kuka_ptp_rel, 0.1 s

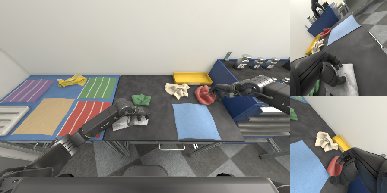R joints 104 85 -116 106 -102 42 -164, 496 -409 953, 0 0 -100, 98 18 0, 44, tips 13 11 104, 18 67 105, 3 68 105, -11 68 102, -23 70 92. L joints 28 29 -51 113 -134 69 172, 415 11 832, 0 0 -100, -41 91 0, 26, tips 12 -20 104, 20 -59 106, 5 -59 105, -8 -34 55, -18 -33 50. Torso joints 730. Base. Head 0 50. Camera 130 -2 1396, 64 0 -77, 0 -100 0

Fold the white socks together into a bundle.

R: GRIP(44.6)
L: PTP_REL {A1 0.46, A2 0.17, A3 0.16, A4 0.54, A5 0.72, A6 0.66, A7 -0.13}
